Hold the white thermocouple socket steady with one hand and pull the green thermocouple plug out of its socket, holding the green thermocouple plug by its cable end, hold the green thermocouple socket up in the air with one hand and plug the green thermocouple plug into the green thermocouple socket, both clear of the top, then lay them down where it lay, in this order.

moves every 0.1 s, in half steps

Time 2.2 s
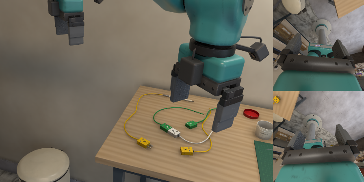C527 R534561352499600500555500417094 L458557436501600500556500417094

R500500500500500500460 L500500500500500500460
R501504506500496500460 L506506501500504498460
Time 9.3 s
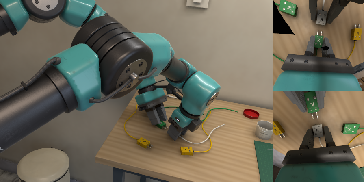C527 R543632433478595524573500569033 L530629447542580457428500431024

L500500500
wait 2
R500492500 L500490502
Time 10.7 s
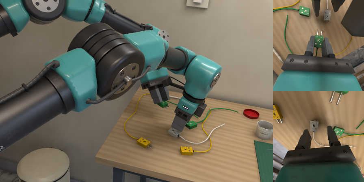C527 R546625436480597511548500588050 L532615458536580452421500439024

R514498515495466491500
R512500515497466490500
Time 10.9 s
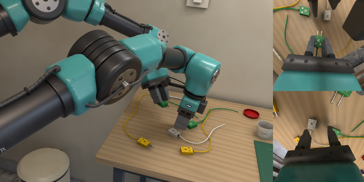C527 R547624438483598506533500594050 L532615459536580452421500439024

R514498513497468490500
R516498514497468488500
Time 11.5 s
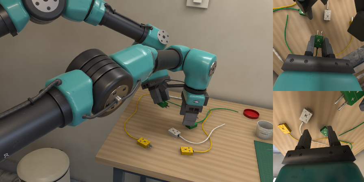C527 R552624442493600500495500600050 L532615459536580452421500439024

R514500515501468488500
R514502515501468490500
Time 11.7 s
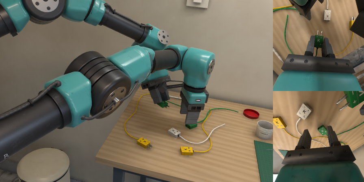C527 R553624444498600500483500598050 L532615459536580452421500439024

R514502515503468490500
R514502515503468490500
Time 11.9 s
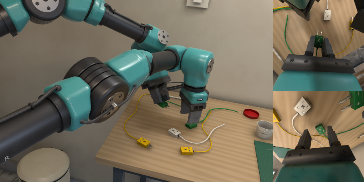C527 R555624446502600501470500596050 L532615459536580452421500439024

R514504515503468490500
R514506515505468489500
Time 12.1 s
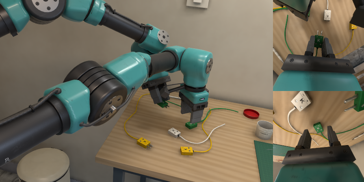C527 R556625447505600502459500591050 L532615459536580452421500439024

R514506513505468491500
R509506509503478494500
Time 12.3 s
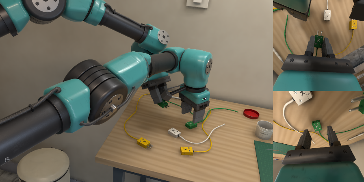C527 R558625449508600505448500585050 L532615459536580452421500439024

R505506506504488496500
R502500502502494498500
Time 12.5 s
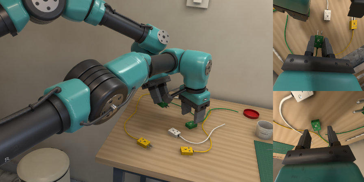C527 R558626449510599507443500582050 L532615459537580452421500439024

hold
R500500500500498500500
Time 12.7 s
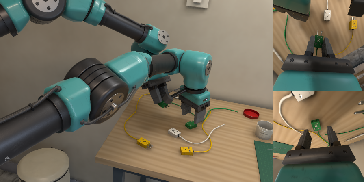C527 R558626449510599507443500582050 L532615459536580452421500439024

hold
hold
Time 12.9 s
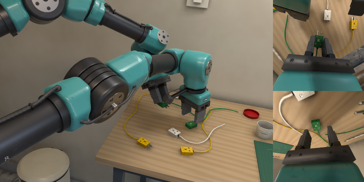C527 R558626449510599507442500581050 L532615459536580452421500439024

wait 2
R500506500500500500486
R500512498
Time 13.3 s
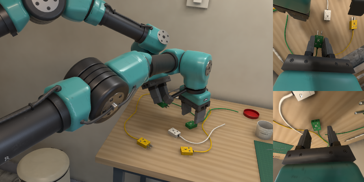C527 R558626449510599507442500581050 L532615459536580452421500439024

R500518496500502500500
R501522494
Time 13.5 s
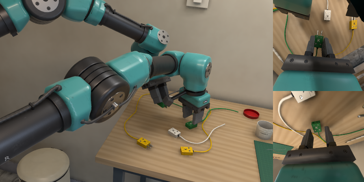C527 R558628449510599507442500582036 L532615459536580452421500439024

R500524496
R500522498
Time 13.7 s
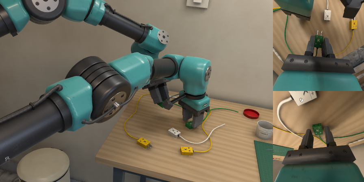C527 R558631448510599507443500582036 L532615459536580452421500439024

R500518500
R500512500
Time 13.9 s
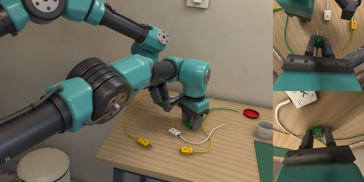C527 R558633448510599507443500582036 L532615459536580452421500439024

R500506500
R500502500
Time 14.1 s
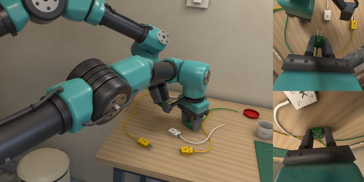C527 R558634448510599507443500582036 L532615459536580452421500439024

R500502500500500500476
hold
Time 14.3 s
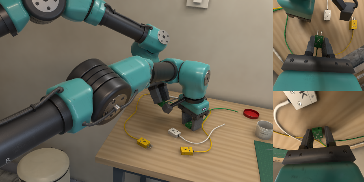C527 R558634448510599507443500582032 L532615459536580452421500439024

hold
R500500500
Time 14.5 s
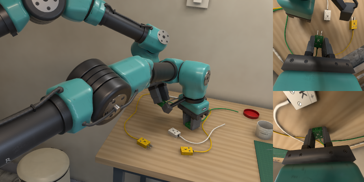C527 R558634448510599507443500582025 L532615459536580452421500439024

hold
hold
R500494500
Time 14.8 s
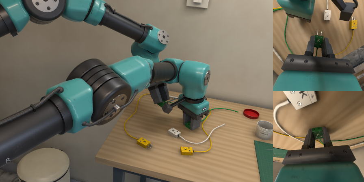C527 R558634448510599507443500582025 L532615459536580452421500439024

R500488500500502500500
R500486500500512500500
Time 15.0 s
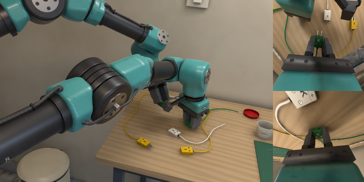C527 R558632448510599507444500583025 L532615459536580452421500439024

R500490500500524500500
R498492498500530500500
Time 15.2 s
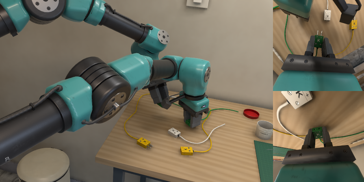C527 R558631448511599506453500588025 L532615459536580452421500439024

R496494496500534500500
R497494494500534500500
